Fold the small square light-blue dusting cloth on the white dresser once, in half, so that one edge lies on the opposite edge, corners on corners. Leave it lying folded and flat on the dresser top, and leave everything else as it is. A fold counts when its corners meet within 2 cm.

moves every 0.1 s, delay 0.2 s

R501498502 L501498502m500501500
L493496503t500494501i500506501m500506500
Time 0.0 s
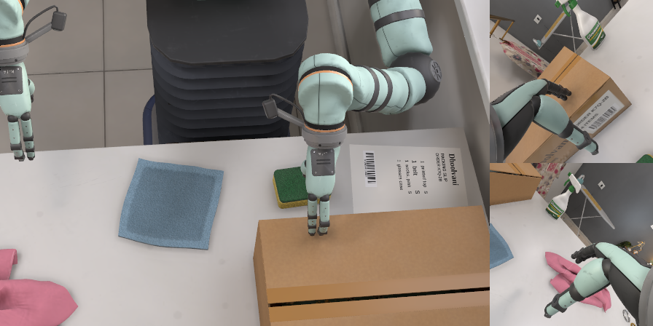C560 R434762412500600500509500400081t513490603i518589604m503590605e380733488 L542782393500600500491500600080t513510603i518411604m503410605e588781453

L481494506500501500500t500489501i500511501m500512500
R500499501 L467493509500503500500t500489501i500512501m500512500
L455493510501504500500t500488500i500511500m500512500
L450497508501504500500t500489500i500511500m500512500
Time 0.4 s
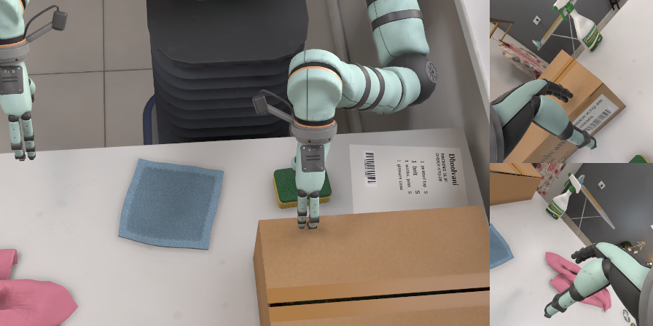C560 R434762412500600500509500400081t513490603i518589604m503590605e380733488 L536781394500600500492500600071t513503605i518420606m503419605e586780452

L449503506501504501500t500488500i500511500m500512500
L450509504501504501500t500488500i500511500m500512500e472489493
L452515501501505500500t500489500i500511500m500511500e480481492
L456521497500505501500t500491500i500506500m500505500e481481494
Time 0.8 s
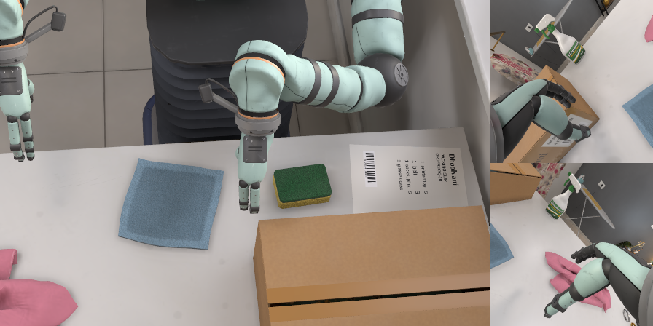C560 R434762412500600500509500400081t513490603i518589604m503590605e380733488 L514781398500600502498498600044t513489605i518433606m504433605e573776448

L459526494500505501500t500497500i500504500m500504500e476492498
L463531493501505501500t500501500m500501500e472502502
L466537492501506501500t500494498i500507498m500504499
L473538492500506501500t500499500i500501500m500501500
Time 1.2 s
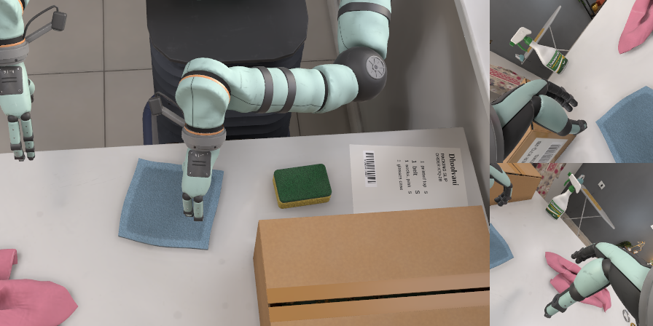C560 R434762412500600500509500400081t513490603i518589604m503590605e380733488 L494792396501600504505496600027t513481605i518441606m504441605e563769446

L482536493500505501500t500493499i500504499m500502499
L490531495501505501500t500501501i500497501m500499501
L496524498500504501500m500499500
L499515500500503501500
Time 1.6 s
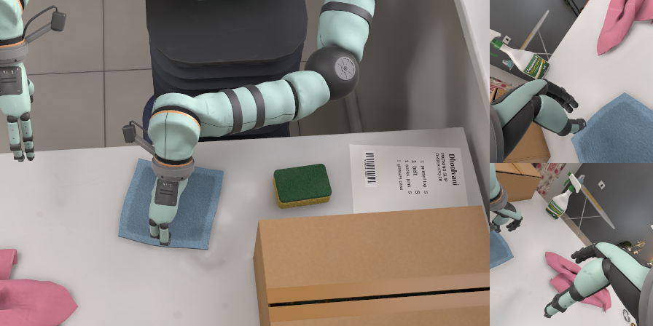C560 R434762412500600500509500400081t513490603i518589604m503590605e380733488 L483809393502600506513494599020t513477604i518445605m504444605e552773449

Li500499500
hold
hold
hold
